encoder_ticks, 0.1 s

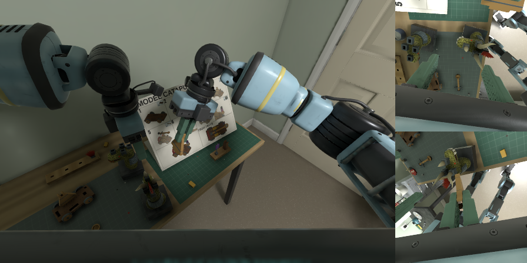R joints 82 13 -69 84 -81 92 40, 403 42 282, -31 37 -87, 42 -77 -48, 8. L joints 116 39 -107 115 101 -80 11, 379 157 283, 0 1 -100, -88 -47 0, 72. Torso joints 519. Base. Camera 84 1 643, 69 -1 -73, -1 -100 0
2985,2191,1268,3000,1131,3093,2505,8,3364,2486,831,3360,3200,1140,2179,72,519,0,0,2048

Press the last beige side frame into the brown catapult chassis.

2986,2188,1267,3003,1130,3092,2511,0,3366,2494,831,3368,3199,1140,2179,72,519,1,3,2062
